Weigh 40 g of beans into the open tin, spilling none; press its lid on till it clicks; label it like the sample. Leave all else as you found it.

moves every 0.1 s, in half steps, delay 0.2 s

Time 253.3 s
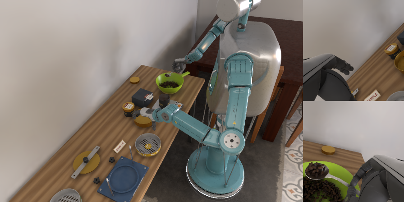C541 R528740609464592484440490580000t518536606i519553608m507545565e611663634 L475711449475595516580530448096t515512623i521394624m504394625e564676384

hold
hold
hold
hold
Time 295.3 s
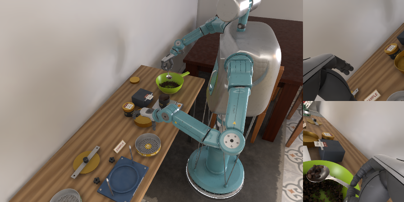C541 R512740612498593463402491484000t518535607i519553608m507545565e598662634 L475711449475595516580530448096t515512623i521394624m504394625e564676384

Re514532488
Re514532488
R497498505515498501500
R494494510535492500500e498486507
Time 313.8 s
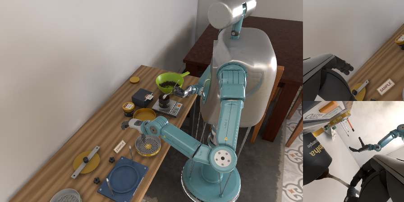C541 R516731542407466515489486402000t518536607i519553609m507545565e606698589 L463711430475595516580530448096t515512623i521394624m504394625e551676365

R454460513475510432500
R454466515474510434500
R465476510480506449500
R481488505487502470500
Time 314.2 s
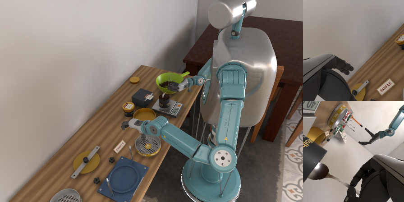C541 R507725546404513525473477407000t518535607i519553609m507545565e612691596 L463711430475595516580530448096t515512623i521394624m504394625e551676365

R485496506491502480500
R485494506490502484500
R486492503490502486500e491500504
R486494503492502485500e465480533
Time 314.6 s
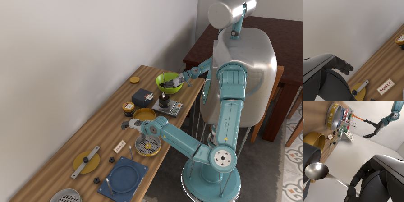C541 R503724547409532524467474409000t518535607i519553609m507545565e616694591 L463711430475595516580530448096t515512623i521394624m504394625e551676365

R487498505494502483500e452468549
R485498508493502481500e450464547
R484498510490504478500e443458547
R473496515483506465500e422442554
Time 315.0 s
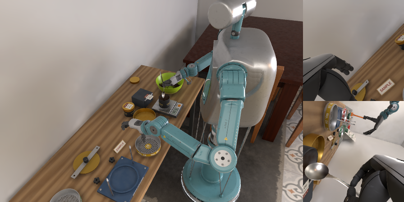C541 R500723548413544523463474411000t518535607i519553609m507545565e607688600 L463711430475595516580530448096t515512623i521394624m504394625e551676365

R464498521476508452500
R470498520479506458500
R486498510489502478500
hold
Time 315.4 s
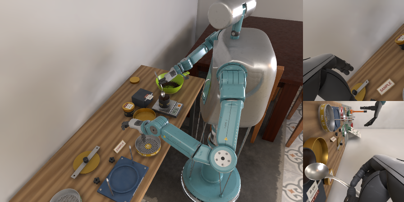C541 R495724552430569519451474417000t518535607i519553609m507545565e591676610 L462711430475595516580530448096t515512623i521394624m504394625e551676365

R502500500500500498500
hold
hold
R500484502
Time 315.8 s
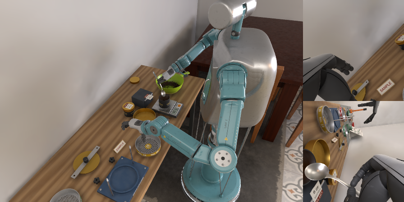C541 R495724552432571518450474417000t518535607i519553609m507545565e590674610 L463711430475595516580530448096t515512623i521394624m504394625e551676365

R501462506498502500500
R503436514496506499500
R506416525493508496500
R517410543486516493500
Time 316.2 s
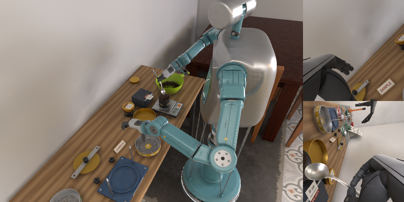C541 R495716554433572519448473419000t518535607i519553609m507545565e590670613 L463711430475595516580530448096t515512623i521394624m504394625e551676365

R528420557479524489500
R541450566472530486500
R552480570467536483500
R565512564465540482500
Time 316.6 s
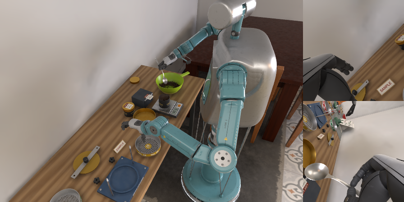C541 R501701565442579517434466433000t518535607i519553609m507545565e599654619 L463711430475595516580530448096t515512623i521394624m504394625e551676365

R573536556465542482500
R580554549465542482500
R585566543465542482500
R587574537465540482500
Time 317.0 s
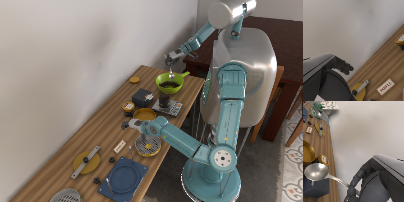C541 R518707577457590511414463465000t518535607i519553609m507545565e610638619 L463711430475595516580530448096t515512623i521394624m504394625e551676365

R586582533465540482500
R583590529465540482500
R576594527465540482500
R569600522467538481500
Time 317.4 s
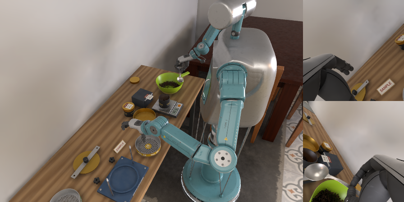C541 R536725583470595497405470501000t518535607i519553609m507545565e612635619 L463711430475595516580530448096t515512623i521394624m504394625e551676365

R560606520469536483500
R549604515471534484500
R536596512474530488500
R522572507483520490500
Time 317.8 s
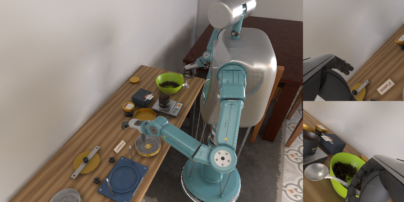C541 R550747587479596481406486532000t518535607i519553608m507545565e611646618 L463711430475595516580530448096t515512623i521394624m504394625e551676365

R511546503490512492500
R505522503495506497500
R500508502
hold
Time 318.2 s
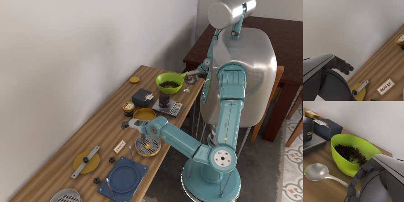C541 R553759588481595474410494543000t518535607i519553608m507545565e610654617 L463711430475595516580530448096t515512623i521394624m504394625e551676365

hold
R500508500500502498500
R502518500
R502532500498502500500e490526494
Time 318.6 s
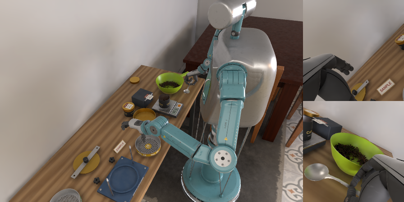C541 R553759588481595474410494544000t518535607i519553608m507545565e610655617 L463711430475595516580530448096t515512623i521394624m504394625e551676365

R502540500
R500536502498500500500
R502528500
R500518500
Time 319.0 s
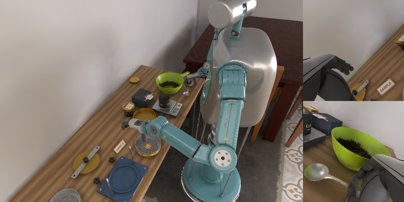C541 R554767588481594472411495545000t518535607i519553608m507545565e609661615 L463711430475595516580530448096t515512623i521394624m504394625e551676365

R500510500
R500504500
hold
hold
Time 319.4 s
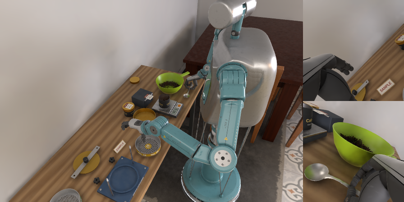C541 R554770588481594472411495545000t518535607i519553608m507545565e608663615 L463711430475595516580530448096t515512623i521394624m504394625e551676365

R500500500t500502499i501498498
Rt501500500i500499500
Rt500499500i500501500
Rt500498500i499502500
Rt500497500i500503500
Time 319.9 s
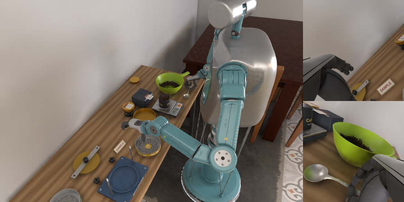C541 R554770588481594472411495545000t518535607i519553609m507545565e608663615 L463711430475595516580530448096t515512623i521394624m504394625e551676365

Rt500496500i500503500
Rt500492501i499511499m500500502
Rt499490501i498513499m500499506
Rt499494501m500499507
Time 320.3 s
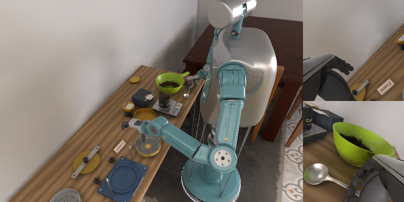C541 R554770588481594472411495545006t518530607i519558608m507545565e608663615 L463711430475595516580530448096t515512623i521394624m504394625e551676365

Rt499499499i499504500m500499506
Ri500501500m499500504
hold
hold
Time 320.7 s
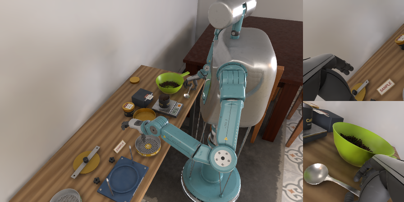C541 R554770588481594472411495545016t517525607i517568608m507543572e608663615 L463711430475595516580530448096t515512623i521394624m504394625e551676365

Rm500500501
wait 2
R500488500
R500472500
R498446500
R500424500
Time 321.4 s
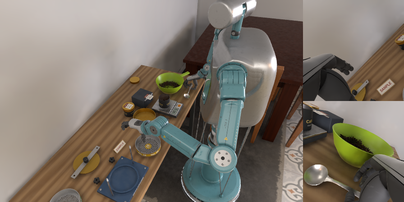C541 R554768588481594472411495544015t517526606i517568608m506544574e608662615 L463711430475595516580530448096t515512623i521394624m504394625e551676365

R500424500
R500442500498500500500
R498468500
hold
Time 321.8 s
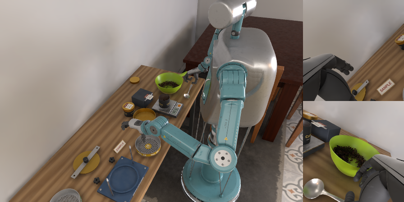C541 R554753588481594473411495545015t517526606i517568608m506544574e611650618 L463711430475595516580530448096t515512623i521394624m504394625e551676365

R500500500500500500500
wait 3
Rt501498504i499504506m500500504
Rt501488514i498515515m499505522
Rt500475517i501529516m498527543
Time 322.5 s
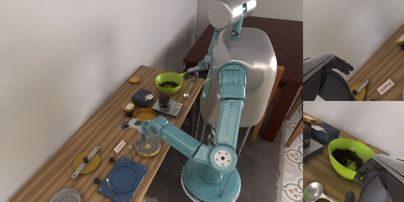C541 R554751588481594472411495545015t517526606i517568608m506543574e611647618 L463711430475595516580530448096t515512623i521394624m504394625e551676365

Rt500470513i501530509m498552545
Rt500473504i504518503m499552528
Rt498485499m500535509
Ri503506499m500519500
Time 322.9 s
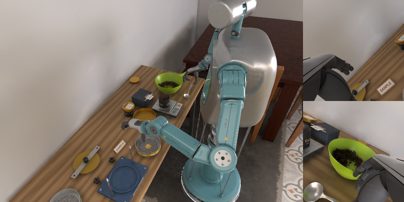C541 R554751588481594472411495545076t518498625i517599625m504578623e611647618 L463711430475595516580530448096t515512623i521394624m504394625e551676365

Rt498498499i503505498
Ri503505498
hold
Ri500503499
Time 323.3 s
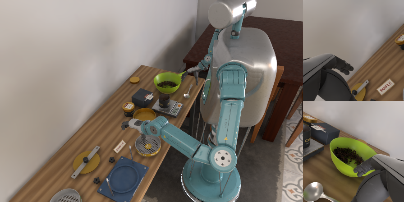C541 R554751588481594472411495545096t516488623i521604625m504606625e611647618 L463711430475595516580530448096t515512623i521394624m504394625e551676365

Ri499502499
hold
hold
hold
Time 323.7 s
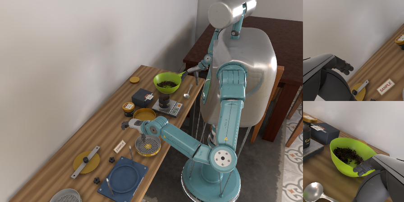C541 R554751588480594472411495545096t516488623i521604625m504606625e611647618 L463711430475595516580530448096t515512623i521394624m504394625e551676365

hold
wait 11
R494492508500508500500
R483482516500518498500
R467468535499530496500
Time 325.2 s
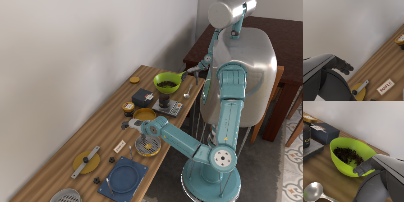C541 R554751588480594472411495545096t515488623i521602625m504606625e611646618 L463711430475595516580530448096t515512623i521394624m504394625e551676365

R452460555501540496500
R436458575501548496500
R429460587501554496500
R429464597501556494500
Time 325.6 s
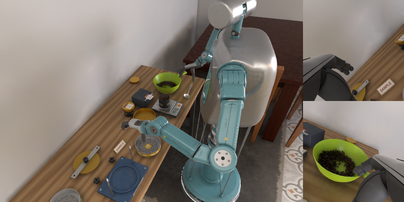C541 R547745595477594476422497562096t515488623i521602625m504606625e611643619 L463711430475595516580530448096t515512623i521394624m504394625e551676365

R434470600499556494500
R443476602499558496500
R457480601501560494500
R474486595501560494500
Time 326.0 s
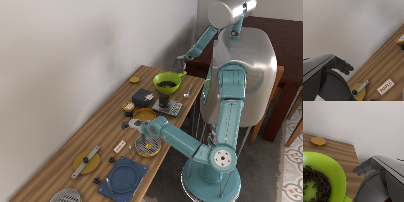C541 R530736619473595487457500590096t515488623i521602625m504606625e607645619 L463711430475595516580530448096t515512623i521394624m504394625e551676365

R487492592501560494500
R500500586501558494500
R509508580501558494500
R514516567501554496500e462530495
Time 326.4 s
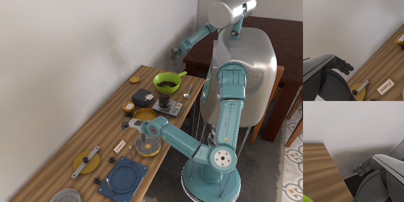C541 R526734640474597499501501600096t515488623i521602625m504606625e601652619 L463711430475595516580530448096t515512623i521394624m504394625e551676365

R513522552501548496500
R510518535501536498500
R506516517501524498500
R504508507501512498500
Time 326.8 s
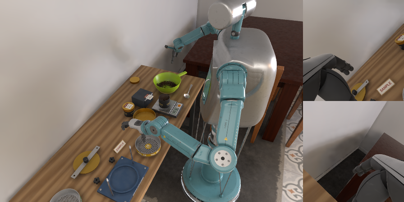C541 R528737653478597507534501594096t515488623i521602625m504606625e595657618 L463711430475595516580530448096t515512623i521394624m504394625e551677365

hold
hold
hold
hold
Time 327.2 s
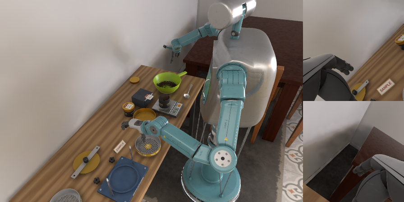C541 R530739655481598509545500589096t515488623i521602625m504606625e592660617 L463711430475595516580530448096t515512623i521394624m504394625e551677365

hold
B500498506
B501493518
B503488533
R499502502 B505483546
B505480557
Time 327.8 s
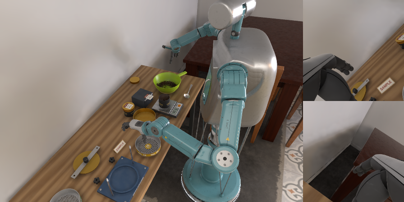C541 R524738655480598509541500591096t515488623i521602625m504606625e585660620 L465711427474595516582530451096t515512623i521394624m504394625e557677366

B506477564
B507475569
B507475571
B507476569
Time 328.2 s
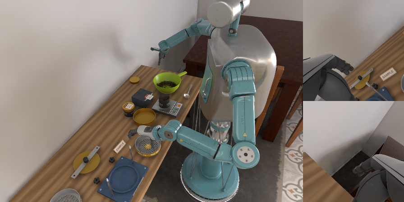C541 R493738649479598505524500597096t515488623i521602625m504606625e558660626 L477711415472595511589530467096t515512623i521394624m504394625e580676372

B506478563
B505481554
B504485544
B503489531
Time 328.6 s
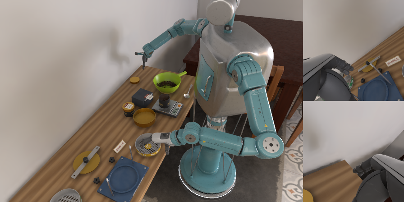C541 R460739636479598501504500600096t515488623i521602625m504606625e531660627 L492711404470595505594530486096t515512623i521394624m504394625e601676382

B501494516
hold
hold
hold
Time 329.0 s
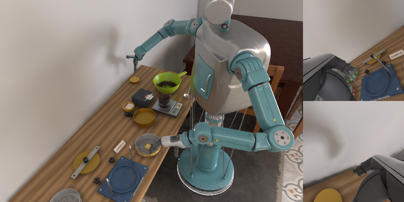C541 R448739630479598499496500600096t515488623i521602625m504606625e522660626 L499711400470595502595530493096t515512623i521394624m504394625e607677386

hold
hold
hold
hold
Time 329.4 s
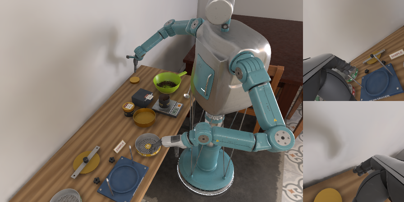C541 R449739630478598499496500600096t515488623i521602625m504606625e522660626 L499711400470595502595530493096t515512623i521394624m504394625e607677386

hold
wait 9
R498514499
R496532499
R495556497
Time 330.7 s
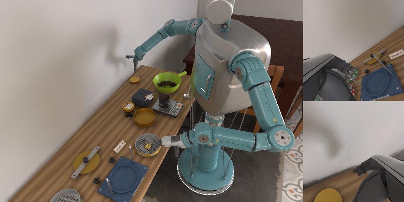C541 R449739630478598499496500600096t515488623i521602625m504606625e522661626 L499711400470595502595530493096t515512623i521394624m504394625e607677386

R491574498
R489582498
R489580497
R489570497
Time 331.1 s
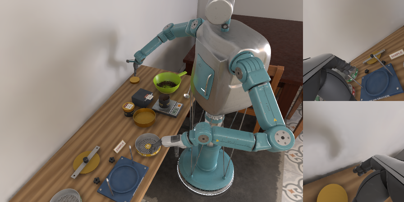C541 R447752630479598499496500600096t515488623i521603625m504606625e519670619 L499711400470595502595530493096t515512623i521394624m504394625e607677386

R491558498500500502500
R492540500
R496524499
R498510500
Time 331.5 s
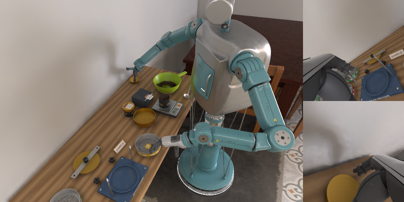C541 R445766629478598499496500600096t515488623i521603625m504606625e516678610 L499711400470595502595530493096t515512623i521394624m504394625e607677386

hold
hold
hold
hold
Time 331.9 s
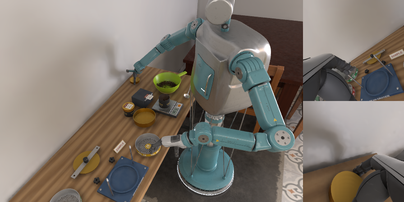C541 R445768629478598499496500600096t515488623i521603625m504606625e515679609 L499711400470595502595530493096t515512623i521394624m504394625e607677386

Rt500508501i500499500m500497500
Rt500510501i500496500m500495500
Rt500510501i500497500
Rt499508501i500501499m500495500
Rt499502500i501507498m500495500
Rm500495500
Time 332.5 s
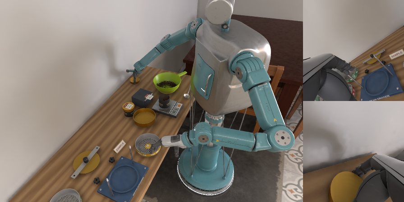C541 R445768629478598499496500600087t516497624i521596627m504602625e515679609 L499711400470595502595530493096t515512623i521394624m504394625e607677386

Rt500501500m500495500
Rm500495500
Rm500495500
Rt500503500i500503499m501500500
Rt501514501i499496501m500498500
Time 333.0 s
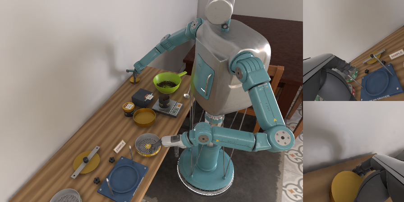C541 R445768629478598499496500600084t515498624i521601626m504594625e515679609 L499711400470595502595530493096t515512623i521394624m504394625e607677386

Rt501524500i499489502m500494500
Rt501529499i499485503m500489500
Rm500488500
Rt501528498m501488499
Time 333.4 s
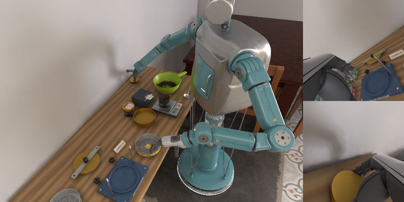C541 R445768629478598499496500600078t515502625i521597627m504595625e515679609 L499711400470595502595530493096t515512623i521394624m504394625e607677386

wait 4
R500502498
hold
hold
R502492500
R506480499500498500500
R512460497500496500500
R518448489498490499500e519454551
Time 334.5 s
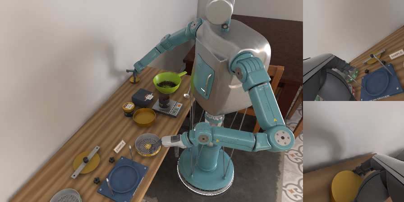C541 R445767629478598499496500600078t515503625i521597627m504595625e516678611 L499711400470595502595530493096t515512623i521394624m504394625e607677386

R528442471495480497500
R539442449494470493500
R550448428494460491500
R557456412492456492500t499528498i500488502
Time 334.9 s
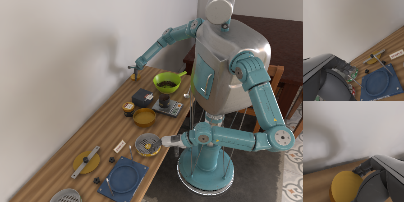C541 R450756624479598495485502599078t515503625i521597627m504595625e522667623 L499711400470595502595530493096t515512623i521394624m504394625e607676386

R561462403490454492500
R562464399492456492500
R561466397492456492500
R563468396492456492500
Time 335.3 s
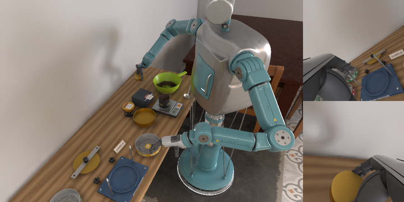C541 R460747607487598486458507591078t514503625i522597627m504595625e527660629 L499711400470595502595530493096t515512623i521394624m504394625e607676386

R563470396492458492500t502528498i498488502
R563474396492458492500
R563476394490456492500e490504494
R563478396492456492500
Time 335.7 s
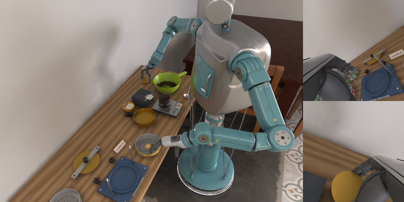C541 R476739582499597478430515570078t514503624i522597627m504595625e529657631 L499711400470595502595530493096t515512623i521394624m504394625e607676386

R561480397492456492500
R561484397492454492500
R555488406490454492500
R547494421492458492500t503528498
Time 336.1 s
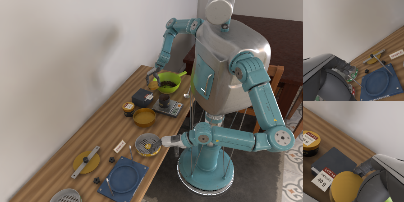C541 R488735562511596474414522546078t514503624i522597627m504595625e526660629 L499711400470595502595530493096t515512623i521394624m504394625e607677386

R532498445494468493500
R519500467495478497500
R509502486
hold
